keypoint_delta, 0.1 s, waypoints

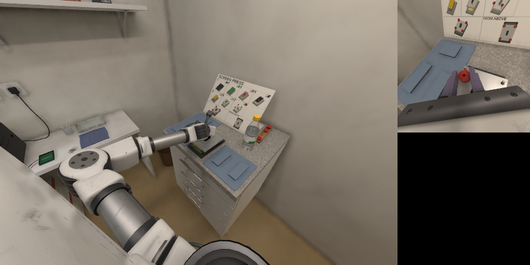R 49 469 601, 21 55 81, 97 0 -25, 27. Base. Camera 557, 0 64 77, 100 0 0

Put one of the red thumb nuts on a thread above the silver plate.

R500504498508500498492500502 B500500500
